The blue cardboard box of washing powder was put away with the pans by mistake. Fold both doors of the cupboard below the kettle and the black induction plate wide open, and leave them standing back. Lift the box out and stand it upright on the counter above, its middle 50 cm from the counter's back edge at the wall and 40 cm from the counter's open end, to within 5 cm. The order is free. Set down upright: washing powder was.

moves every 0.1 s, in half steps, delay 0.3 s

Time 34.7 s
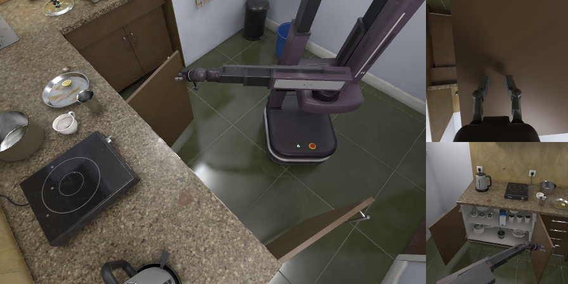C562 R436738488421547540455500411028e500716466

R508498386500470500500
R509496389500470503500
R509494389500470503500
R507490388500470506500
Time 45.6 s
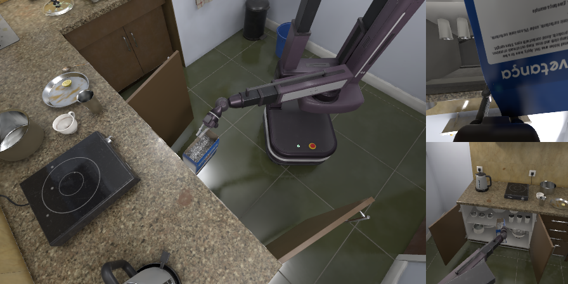C562 R473730382439531427577500436005e526714425

R501450501e501462501
R501444501e501458501
R503438500e504456501
R503436500e504456501
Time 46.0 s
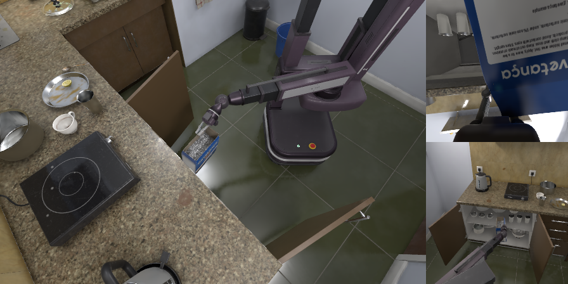C562 R472723382439531427577500436005e526707425

R501436501e503456503
R501440501e501456501
R501442501e501456501
R503442500e503456500
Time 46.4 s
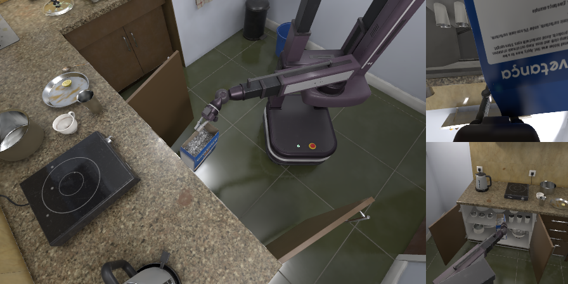C562 R472712382439529426577500436005e526697425

R501440501e501456501
R501440501e501456501
R501438501e503456503
R503438500e504456501
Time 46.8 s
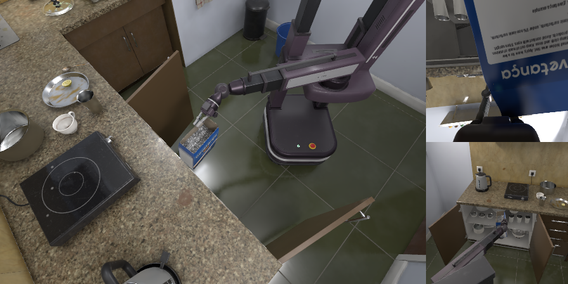C562 R472702382439530426577500436005e526687425

R503442500e503456500
R501442501e501456501
R501440501e503456503
R501438501e503456503
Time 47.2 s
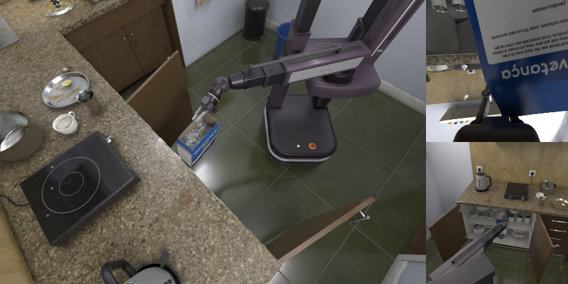C562 R472692382439530426577500436005e526677425

R503438500e504456501
R501440501e504456501
R503442503e503456503
R503442503e503456503
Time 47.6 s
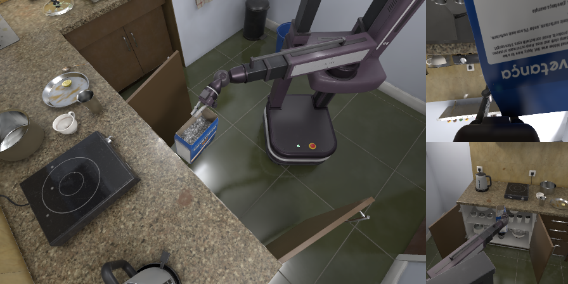C562 R472682382439529426577501436005e526667425

R503440500e503456500
R503440500e503456500
R501440501e501456501
R501438501e503456503
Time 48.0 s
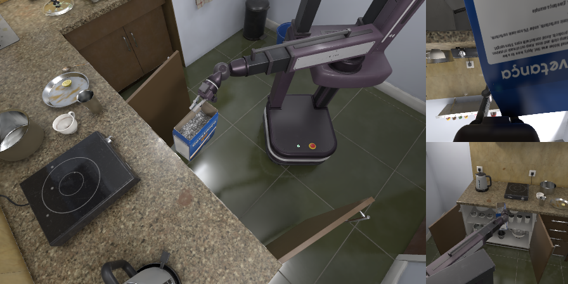C562 R472672382439530426577500436005e526657425

R501440501e501456501
R503442500e503456500
R503440500e503456500
R501440501e503456503
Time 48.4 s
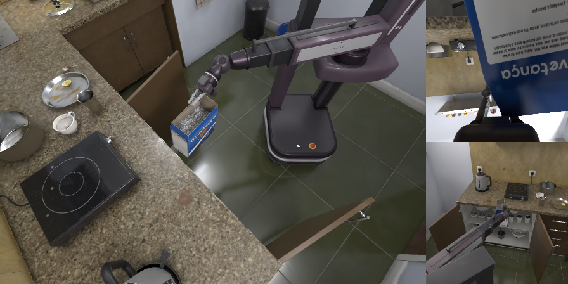C562 R472662382439530426577501436005e526647425

R501438501e503456503
R503442503e503456503
R504440501e504456501
R503440500e504456501
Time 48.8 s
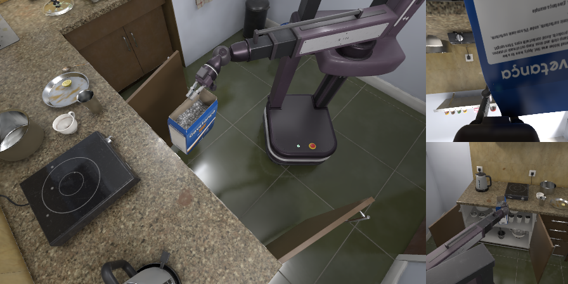C562 R472652382439530426577500436005e526637425

R501440501e501456501
R501444501e501456501
R503450503e501456501
R503456500e501458499
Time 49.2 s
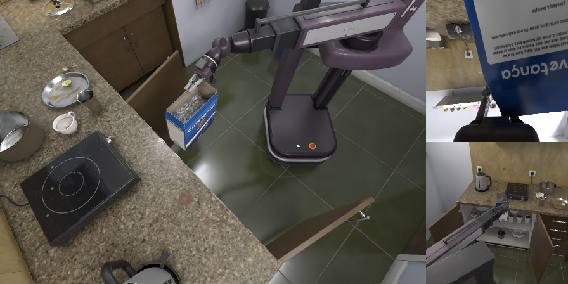C562 R472642382439530426577500436005e526627425

R503464500e503470500
R501472501e501480501
R503480503493500502500e500488500
Re501494499
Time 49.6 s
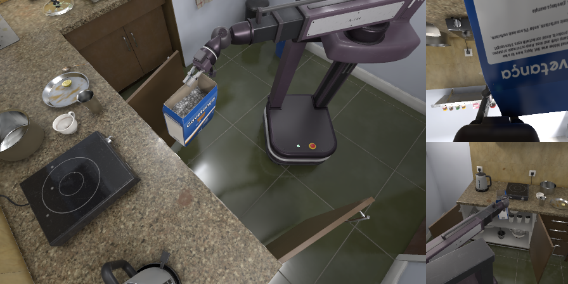C562 R472635382440531427577501436005e526620425

hold
hold
R505490483
R508490461494502500500
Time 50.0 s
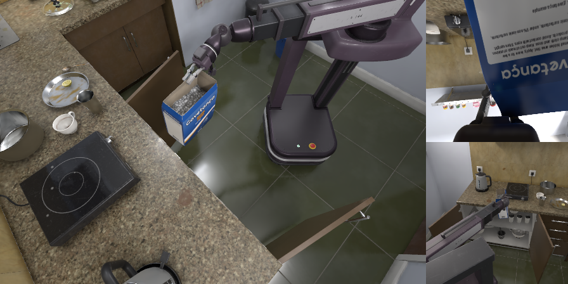C562 R472633382439531427577500436005e526618425

R512490438
R513490423494502500500
R514490413
R512492406496502502500
R509492403
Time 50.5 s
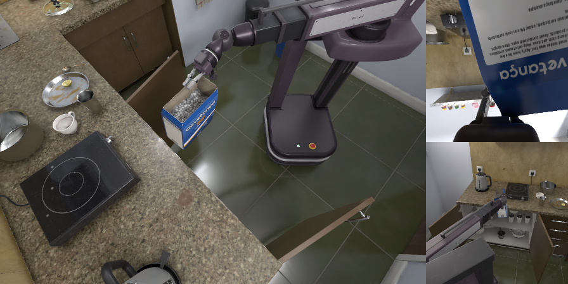C562 R474633372438531428576500435006e528618414

R506492403494502500500
R502492405494502500500
R499492405
R494490405496502502500
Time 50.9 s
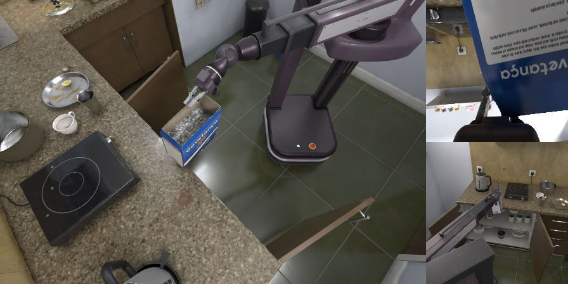C562 R475633352437530429575500433005e529618395

R488490406
R481490407494502500500
R474490409494504500500
R470490417
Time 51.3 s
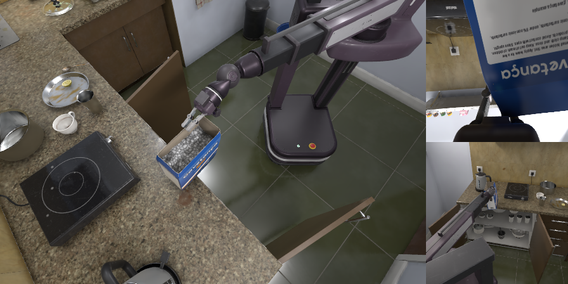C562 R474633331435530431573500432005e526618376

R469490426496502502500
R469490442496502502500
R471490452494504500500
R471490460
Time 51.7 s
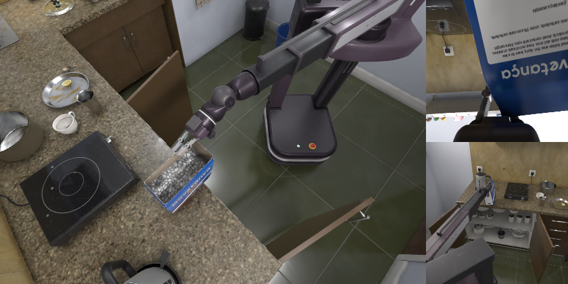C562 R468633311433531432571500430005e519618358

R474492469
R481496483499500499500
R488502495501502496500
R493504505503500494500
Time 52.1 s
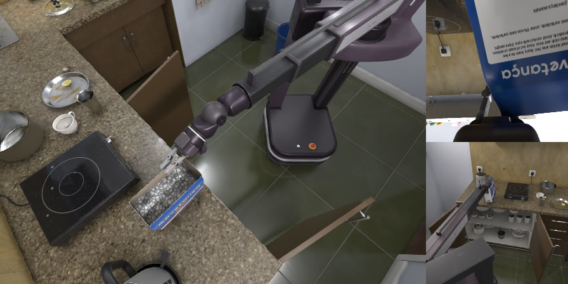C562 R461633301432531434570500428005e513618349

R495504512501500496500
R494504519501500496500
R494502522501500496500
R495506520503500494500
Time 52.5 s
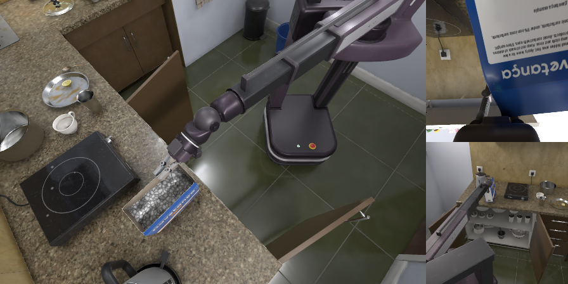C562 R457636300433536435570500428005e510618348

R498508520504500493500
R500510518504500490500
R502512515504498490500
R504512514505498491500
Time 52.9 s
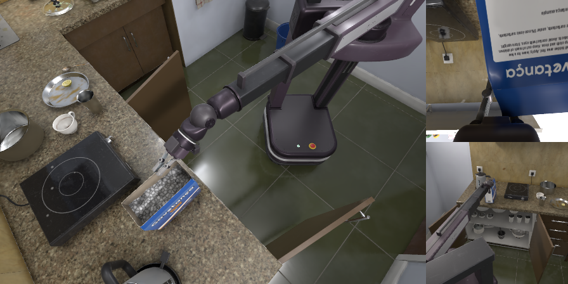C562 R456638304433540437569501428004e508618350

R503512511504498493500
hold
R500506500
R497504497501500499500
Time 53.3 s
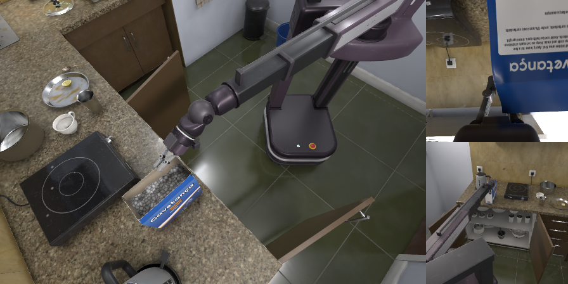C562 R456640307436546438569499428003e507617353

hold
R500496500496500502500
hold
hold
